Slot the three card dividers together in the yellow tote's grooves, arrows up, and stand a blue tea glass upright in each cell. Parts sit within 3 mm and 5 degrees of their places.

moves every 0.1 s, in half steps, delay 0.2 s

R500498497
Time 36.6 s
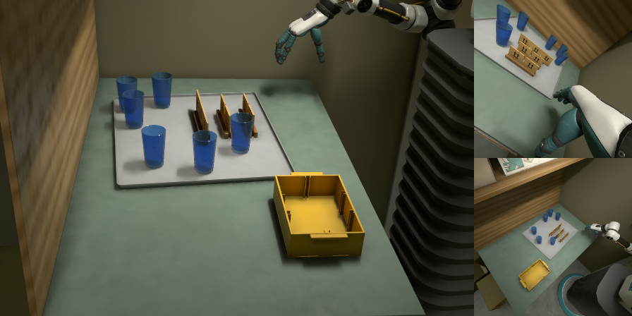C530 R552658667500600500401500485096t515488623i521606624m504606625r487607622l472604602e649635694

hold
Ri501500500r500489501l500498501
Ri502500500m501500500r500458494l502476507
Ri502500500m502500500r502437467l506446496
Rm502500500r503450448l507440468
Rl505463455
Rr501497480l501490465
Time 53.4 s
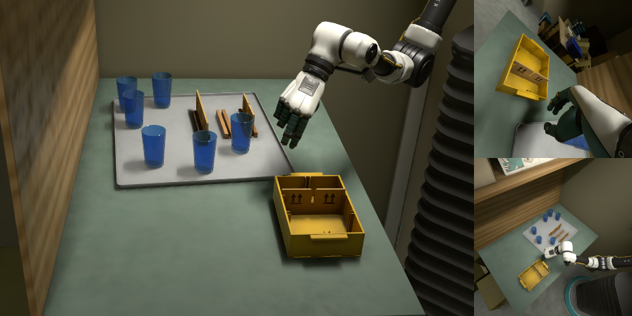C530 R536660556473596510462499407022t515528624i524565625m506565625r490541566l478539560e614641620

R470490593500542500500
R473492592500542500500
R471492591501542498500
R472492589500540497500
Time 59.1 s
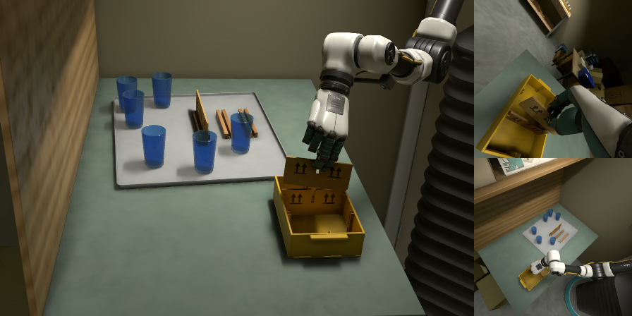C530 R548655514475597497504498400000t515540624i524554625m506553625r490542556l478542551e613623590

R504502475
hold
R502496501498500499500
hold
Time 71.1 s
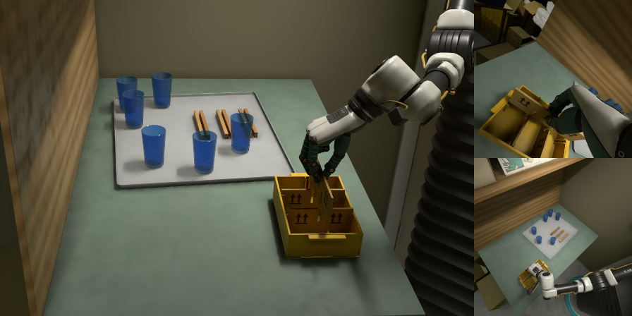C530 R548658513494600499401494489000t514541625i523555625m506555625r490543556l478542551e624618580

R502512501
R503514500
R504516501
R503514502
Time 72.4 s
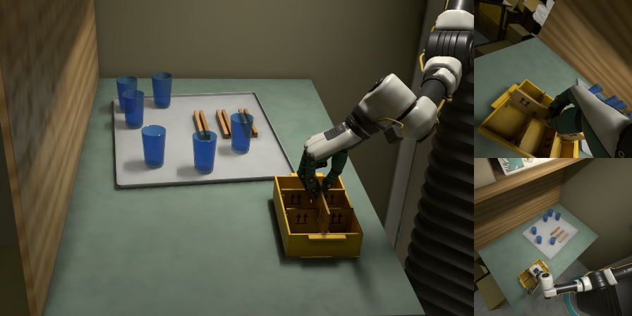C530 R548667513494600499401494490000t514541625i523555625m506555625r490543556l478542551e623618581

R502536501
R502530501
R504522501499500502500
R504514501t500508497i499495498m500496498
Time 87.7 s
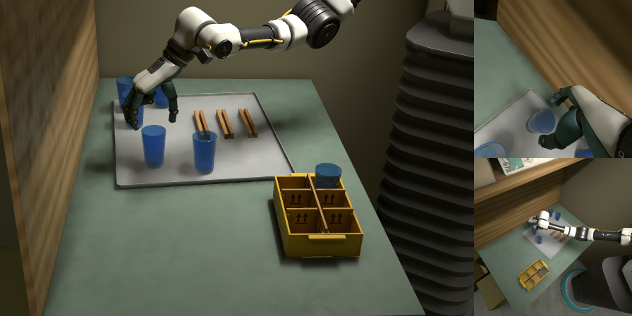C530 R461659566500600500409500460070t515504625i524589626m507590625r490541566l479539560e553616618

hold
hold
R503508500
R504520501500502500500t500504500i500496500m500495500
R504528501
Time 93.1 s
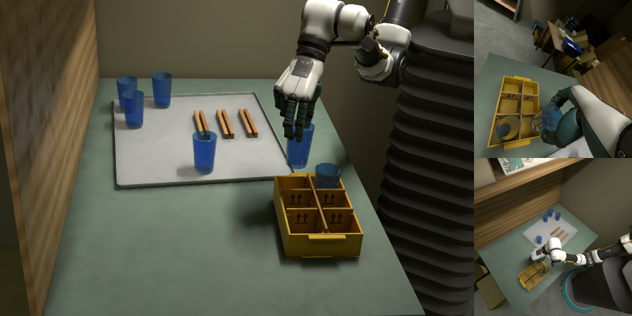C530 R538642529500600500455500411046t515513624i524574625m507575625r490543556l478541551e593635601

R503572500
R503574500
R503570502
R503556502
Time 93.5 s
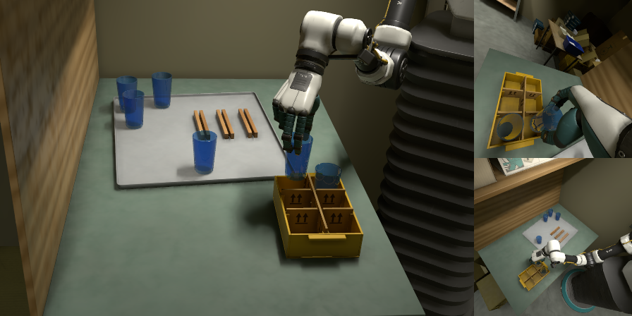C530 R538653529500600500455500411046t515513624i524574625m507575625r490543556l478541551e595638606

R502540501
R503530500
R503520500
R504514501t501509499i499496499m499495499
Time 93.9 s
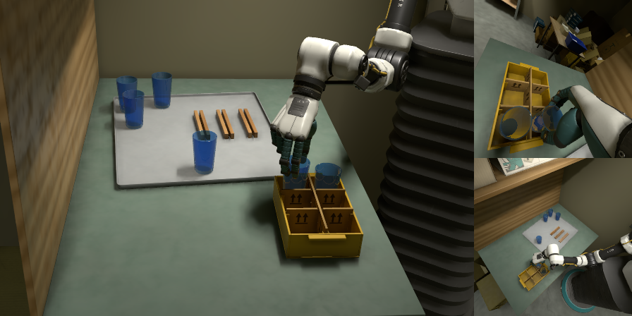C530 R538664529500600500455500411046t515513624i524574625m507575625r490543556l478541551e597640609

R504508501t500503500i500499500m500498500
Rt500499500i500501500m500501500
Rt500497500i500503500m501503500
R502500501t500495500i500505500m500505500
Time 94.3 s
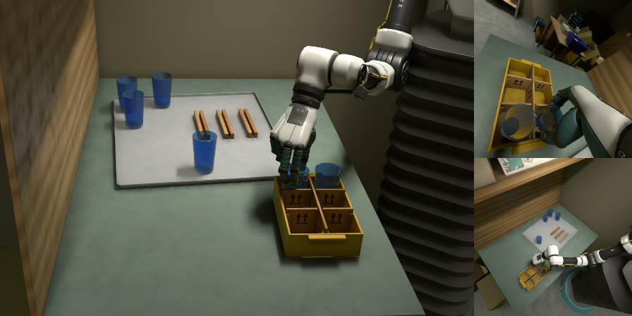C530 R538667529500600500455500411047t515513624i524575625m506575625r490543556l478541551e597641609

Rt500493500i500510500m500510500r500500503l500500503
Rt500497500m500508500r500499504l500499503
Ri500505500m500504500r500498507l501498506
Rt500501500r500499504
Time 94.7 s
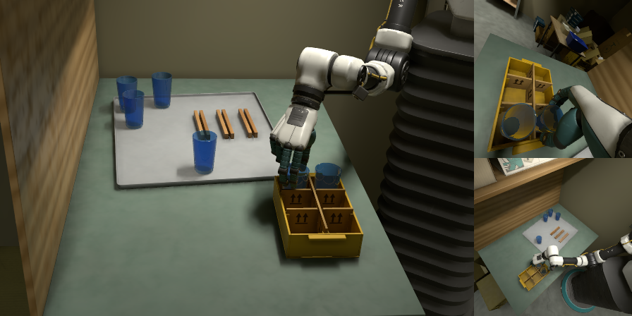C530 R538668529500600500455500411062t515507625i524583625m507584625r490543558l478541552e597641609

Rr500501503l500500503
R502496501r500500502l500500502
Rl500500502
hold
Rr500499501
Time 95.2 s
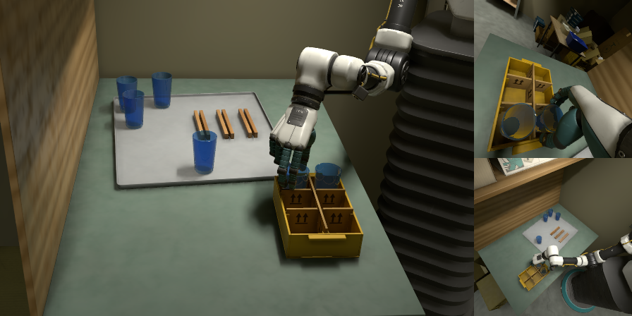C530 R538668529500600500455500411063t515507624i524586625m507586625r490541564l478539558e597641609

Rr500499501
Rr500499501
R502486501r500500501
R502466501
R490450513500506500500t500497500i500503500m500504500
R472444534498516499500
R449452557496524499500
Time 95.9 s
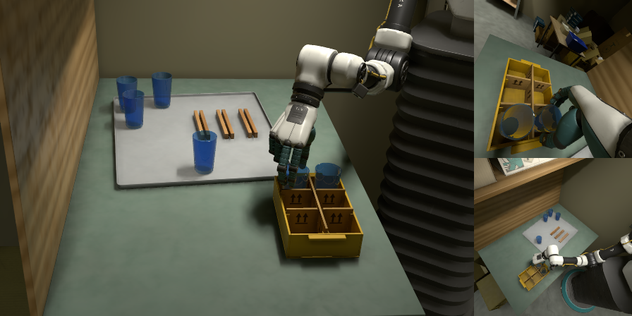C530 R538666529500600500455500411063t515507624i524586625m507586625r490540566l478539559e597640609

R432466576494530498500i500501500
R421480588494534498500
R418488591494536498500
R420490590494536498500
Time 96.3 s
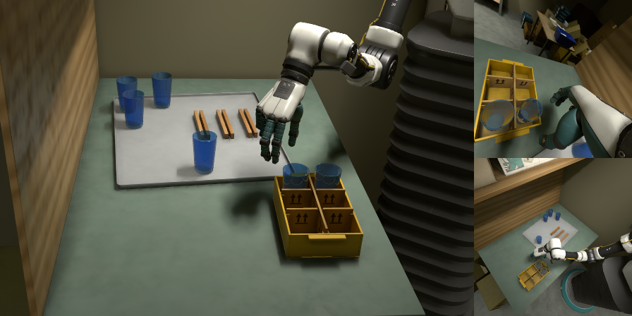C530 R529657539500600497443498418069t515505625i524589625m507589625r490540566l478539559e589641616

R421492588494534498500
R421494588494534498500
R420496590494534498500
R420494590494534498500
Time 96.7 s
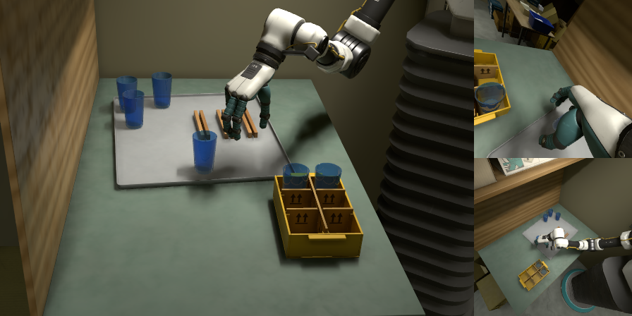C530 R510655559501600492423496437070t515504625i524589625m507589625r490540566l478539559e572638639

R421494588494534498500
R421494588494536498500
R421494588494536498500
R421494588493534500500
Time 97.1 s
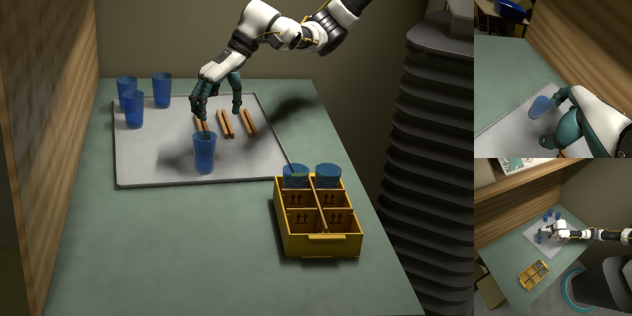C530 R495655574501599488411495454070t515504625i524589625m507589625r490540566l478539559e563632653

R420496590494534498500
R420494590494534498500
R421494588494536498500
R421494588496536499500
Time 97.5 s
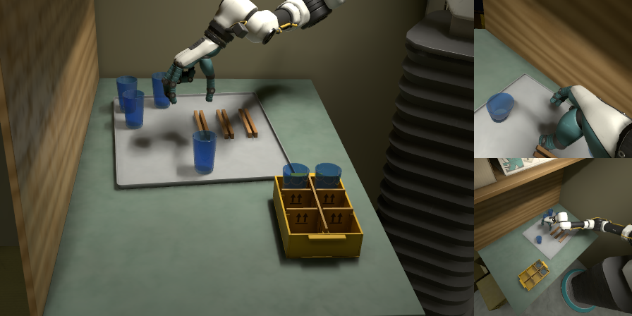C530 R477655594499599483402496480070t515504625i524589625m507589625r490540566l478539559e553616671

R421496588496536499500
R420496590494534498500
R421496588494534498500
R418498588494536501500
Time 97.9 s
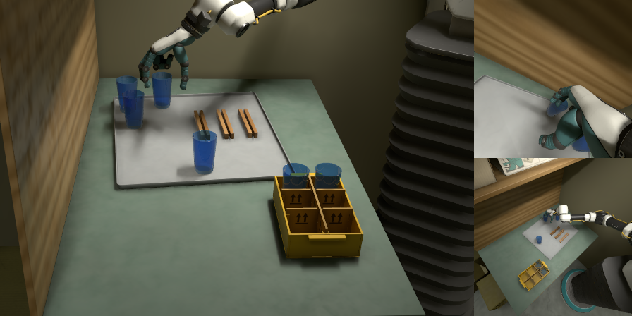C530 R462654610496598480400497502070t515504625i524589625m507589625r490540566l478539559e549609674

R419502587494536501500
R431510578496530499500
R444518563497522498500
R467520540498514499500
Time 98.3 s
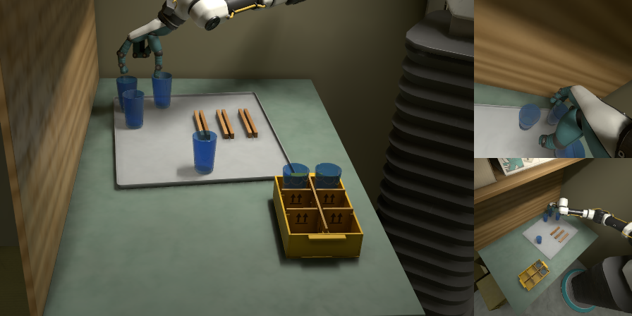C530 R443655630492597477404499528070t515504625i524589625m507589625r490540566l478539559e545607667

R488512516
R502502501
hold
R506494499
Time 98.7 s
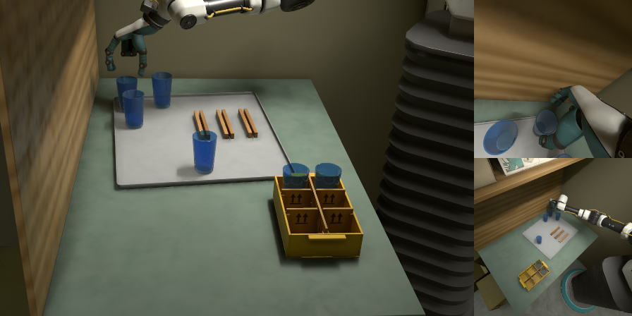C530 R436658637491597476407501536070t515504625i524589625m507589625r490540566l478539559e544608660

hold
hold
hold
R507496498
hold
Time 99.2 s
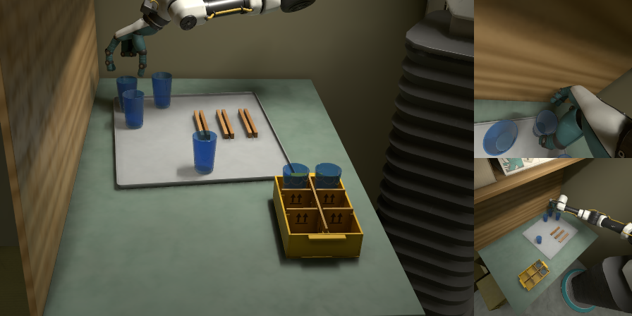C530 R436658637491597476407500536070t515504625i524589625m507589625r490540566l478539559e544608659

hold
hold
R504508501
R504522501499502502500t500504500i500495500m500495500
R506532499
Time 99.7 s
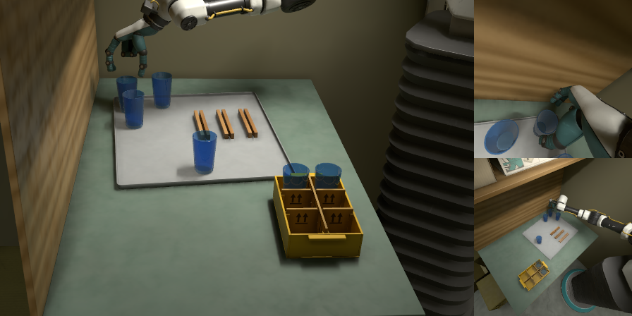C530 R436658637491597476407500536070t515504625i524589625m507589625r490540566l478539559e544608659

R506530499t500504500i500495500m500495500
R506522499t500504500i500495500m500495500
R506514499t500504500i500495500m500495500
R504504501t500504500i500495500m500495500
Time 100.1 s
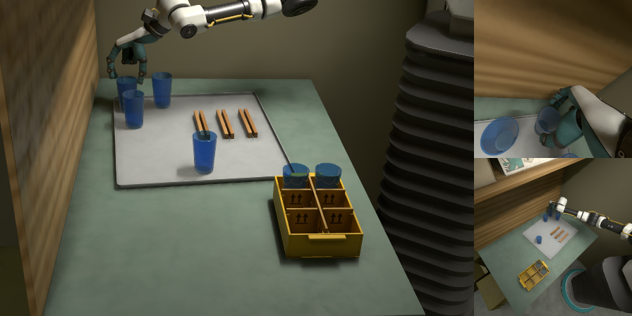C530 R436664637490597476407500537061t515508625i524584625m507585625r490540566l478539559e545610656

R504500501t500504500i500495500m500495500
Rt500504500i500495500m500495500
Rt500504500i500495500m500495500
Rt500502500i500499500m500499500
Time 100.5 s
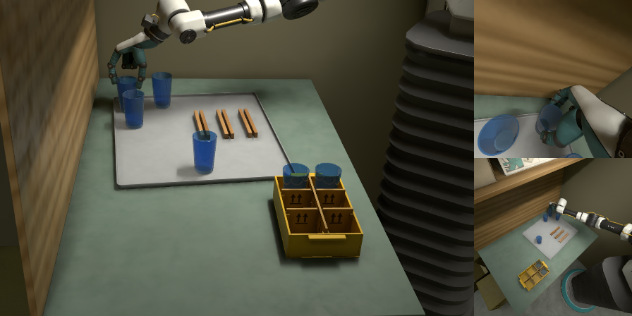C530 R436667637490596476407500537051t515513625i524578625m507578625r490540566l478539559e545611654

Rt500507499i499498499m500498499r500500499l500500499
Rt501512499i499497500m500497499r500500497l501500497
Rt501512499i499495500m500495499
Rt501512499i500493500m500493499r500500497l501501497
R506496502i500492499r500500497
Rr500500497l500500498
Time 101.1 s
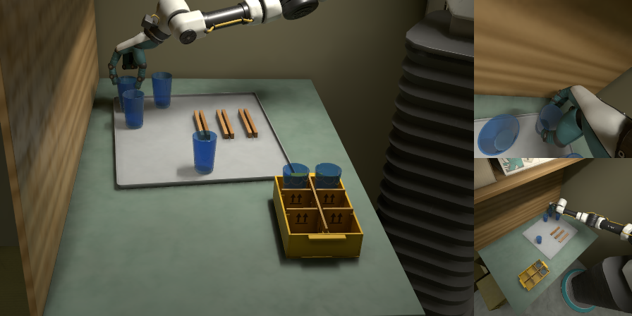C530 R436667637490596476407500537047t515515624i524576626m507577625r490540564l479540557e545611654

Rt500512498r500500497l500500498
hold
Rt500513498i499494499r500501497l500501498
hold
R506484499
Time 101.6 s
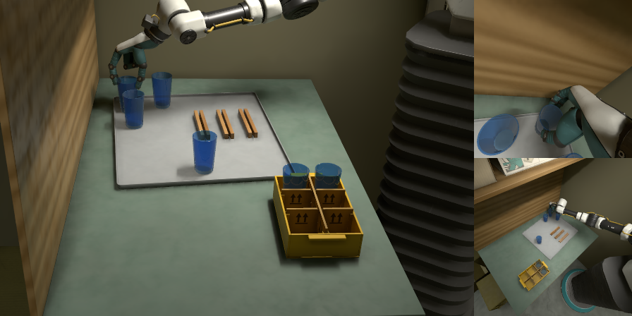C530 R436667637490596476407500537046t515514624i524575626m507576625r491540559l479540554e545611655

R504464501r499501499l500501498
R504434498500496500500
R506408495500488500500
R517392480500484500500r500501499
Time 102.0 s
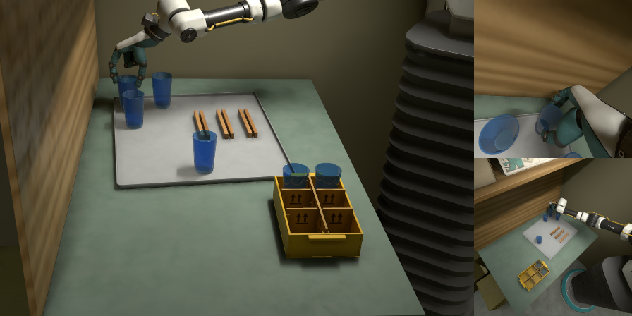C530 R436664637490597476407500537046t515514624i524575626m507576625r490541557l478542551e544609658

R531390463500480500500
R548412441500480500500
R565444421500480500500
R574472408498480499500
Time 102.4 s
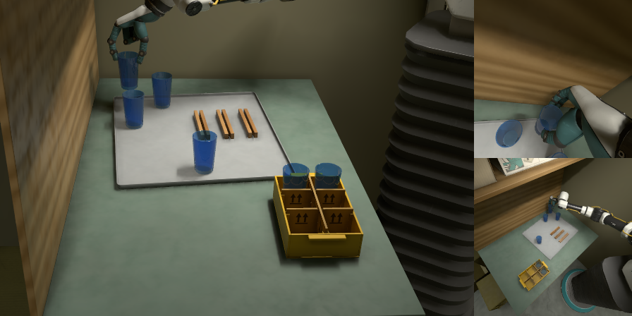C530 R439647633492597475404499528046t515514624i524575626m507576625r490542556l478542551e543602669

R577488405498480499500
R578494404500478497500
R581498403500478497500
R578496404498480499500
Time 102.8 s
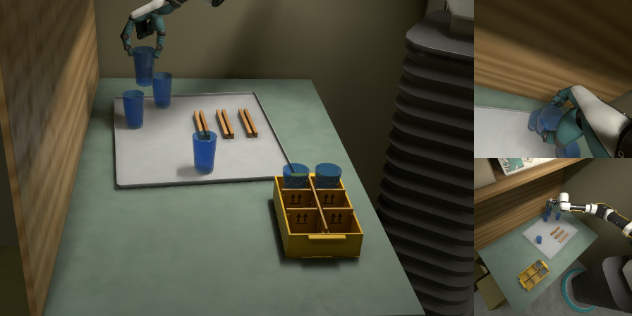C530 R454639614496597474401499513046t515514624i524575626m507576625r490542556l478542551e544599675

R580496405500480500500
R578496404500480500500
R578496404500480500500
R580496405500480500500
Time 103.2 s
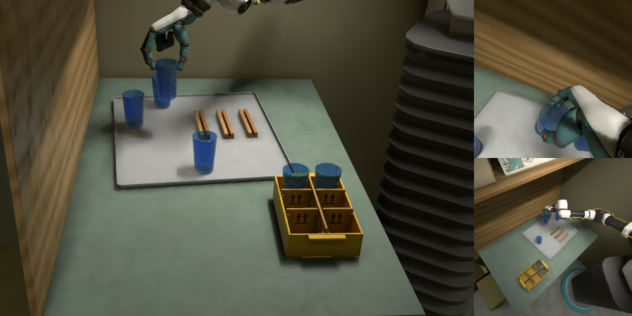C530 R469639595500597474400500499046t515514624i524575626m507576625r490542556l478542551e548612666

R580496405500480500500
R579498406500480500500
R580498405500480500500
R580496408498480499500
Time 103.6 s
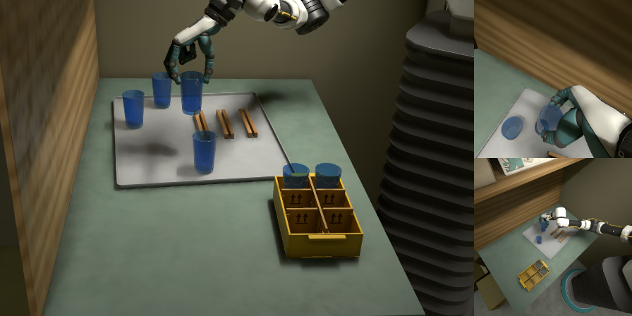C530 R483639578503597475401500487046t515514624i524575626m507576625r490542556l478542551e553623653

R580496408498480499500
R582496409500480500500t502513499m499494498r500501500
R582496409500480500500
R580496410500480500500
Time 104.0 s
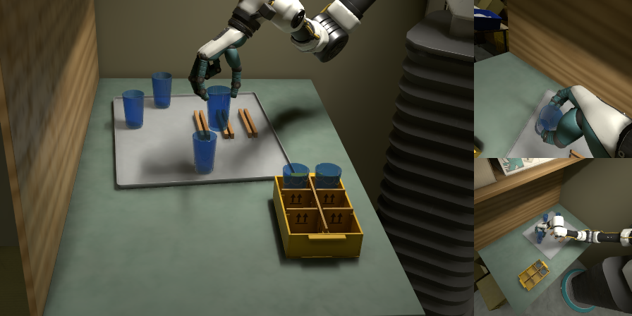C530 R499639560507597475404500473046t515514624i524575626m507576625r490542556l478542551e564632633

R582496409500480500500
R582496409500480500500
R583496410500480500500
R583498410500480500500
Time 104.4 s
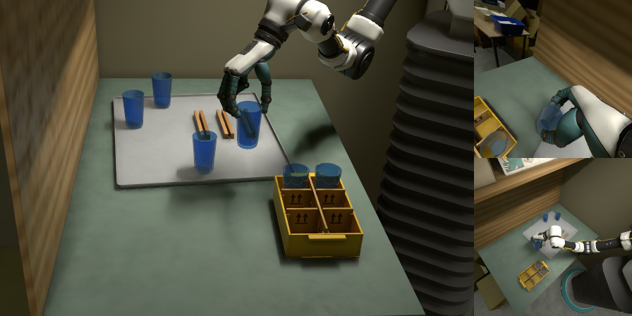C530 R514639541510597476408500460046t516514625i524575626m506576625r490543556l478542551e577635614

R583500410498480499500
R574504418498482499500t500513498
R562512434500486500500
R543514457500492500500
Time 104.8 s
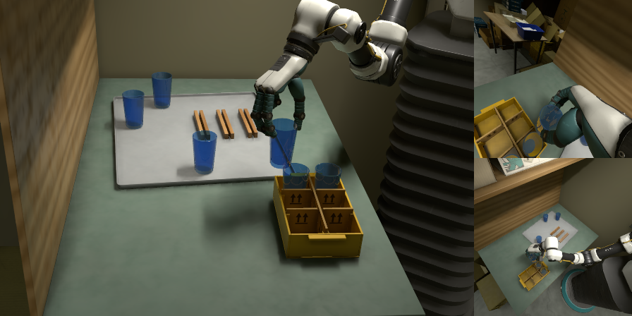C530 R531640523514597478415501448046t516514625i524575626m506576625r490543556l478542551e591632598

R522508481
hold
hold
hold
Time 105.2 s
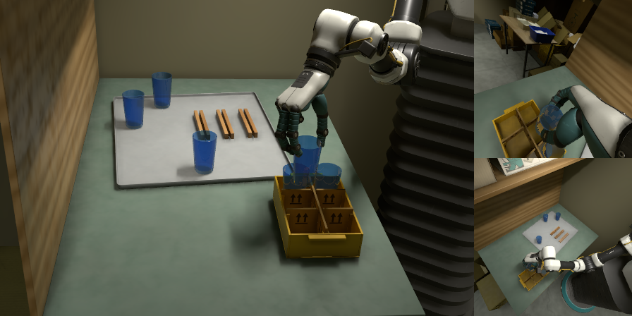C530 R540642513516597479418501442046t516514624i524575626m506576625r490543556l478542551e598630593

hold
R503496500
R500496500t499512499
hold
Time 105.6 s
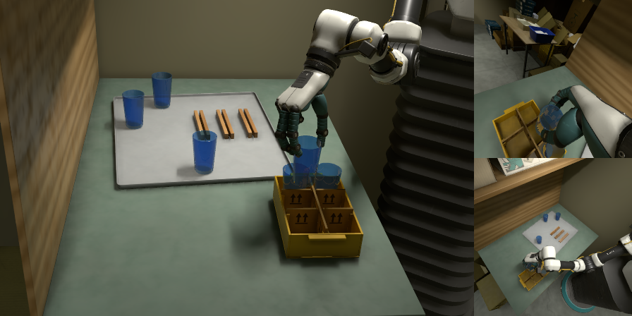C530 R540642513516597479418501442046t516514624i524575626m506576625r490543556l478542551e598630593

hold
hold
R501522498
R500550497
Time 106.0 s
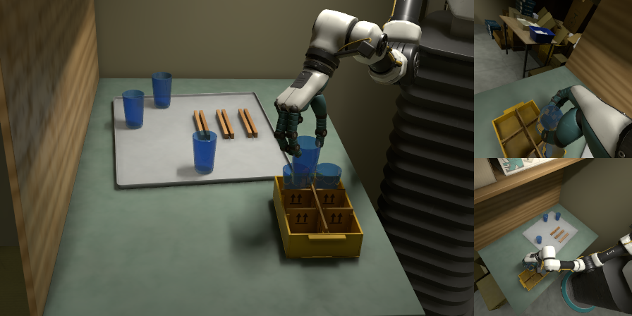C530 R539642513516597479418501442046t514514625i524575626m506576625r490543556l478542551e598630593

R501572498
R503574500t501513498
R503568500
R503556502
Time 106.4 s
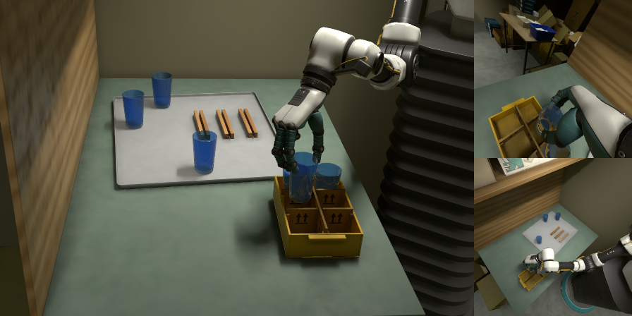C530 R539655512516597479418501442046t514514625i524575626m506576625r490543556l478542551e599633596

R502540501
R503530502
R503520500
R503512500t501509499i499496499m500496499
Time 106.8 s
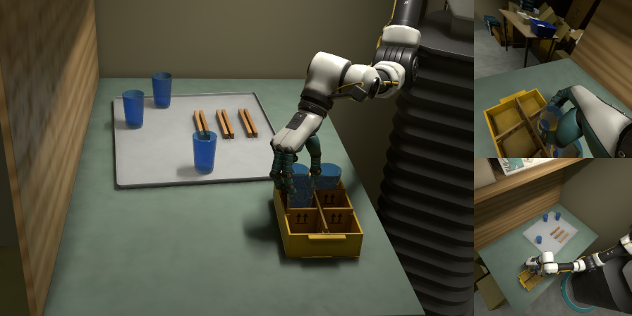C530 R539664513516597479418501442046t514514624i524575626m506576625r490543556l478542551e599635598

R503506500t500503500i500498500m500498500
R502502501t500499500i500501500m500501500
Rt500497500i500503500m500503500
Rt500496500i500505500m500505500
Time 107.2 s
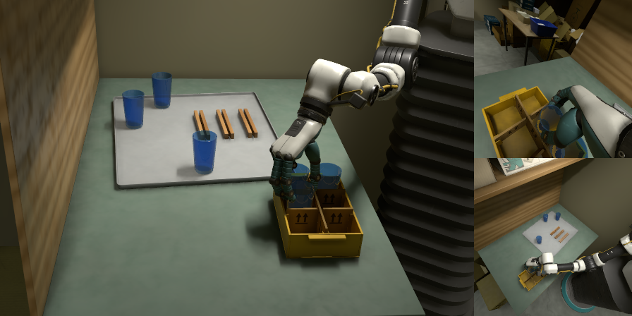C530 R539667512516597479418501442048t514513624i524575626m506576625r490543556l478542551e599635599

R503498500t500492500i500510500m500509500r500498503l500498504
Rt500496500m500507500r500497504l500499503
Rt501499500i500505500r500498507l501498505
Rl500499503
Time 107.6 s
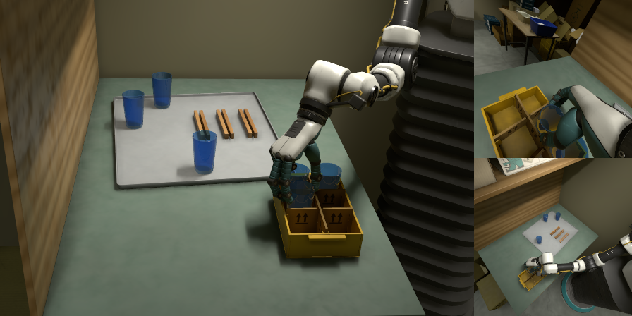C530 R538668512516597479418501442061t514507624i524583626m506584625r490542558l478541553e599635599

R503492502r500500504
R502478501l500500502
R499460504t500497500i500503500m500504500r500500502
R485444516502498504500l501500502
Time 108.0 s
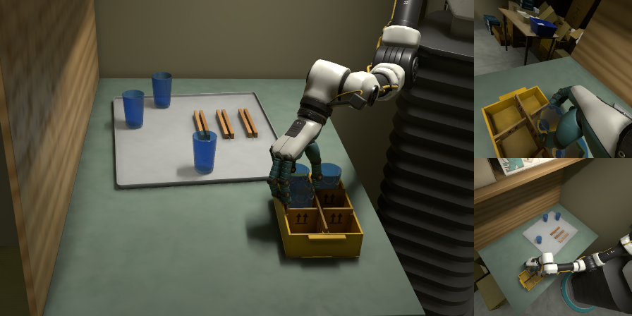C530 R539667513516597479418501442063t515507624i524586626m506586625r490540564l478539556e599635599

R468442536504498505500
R448454559508498506500l500500502
R433472575510498507500
R424484583511498508500
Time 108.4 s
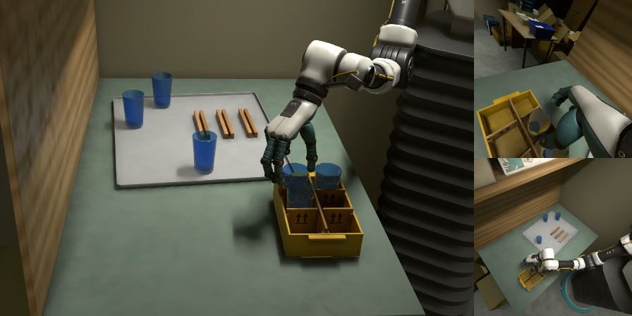C530 R534657517514597481419500442069t515505624i524589626m506589625r490540566l479539558e597635599

R424490583510500507500
R426492582510500507500
R426494584511498508500
R426494582511498508500
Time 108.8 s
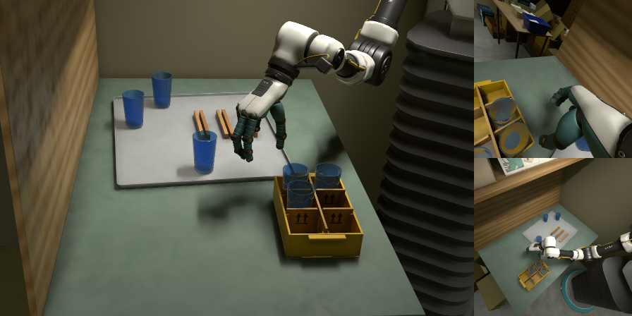C530 R519655533509599488419500441070t515505624i524589626m506590625r490540566l478539560e585636608

R426496582510498507500
R426496582510498507500
R424494583510500507500
R424496583511500508500
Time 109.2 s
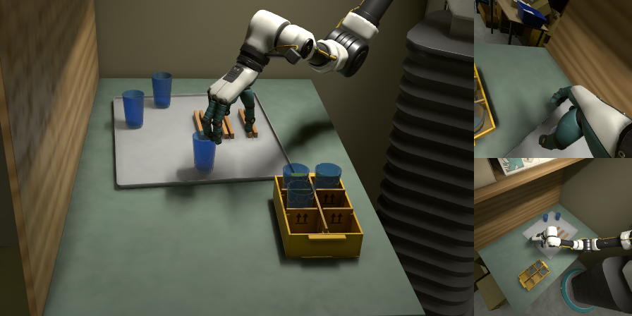C530 R503655550504600495420500440070t515505624i524589626m506590625r490540566l478539560e573635621

R424494583510498510500
R427494583508498509500
R426494584510498507500
R424496583510500507500
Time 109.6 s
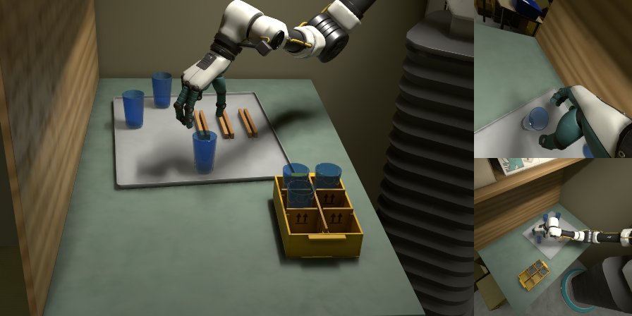C530 R487655567498600502421500439070t515505624i524589626m506590625r490540566l478539560e562631634

R426496582510500510500
R426496582510498510500
R426496582511498508500
R424496583510498507500
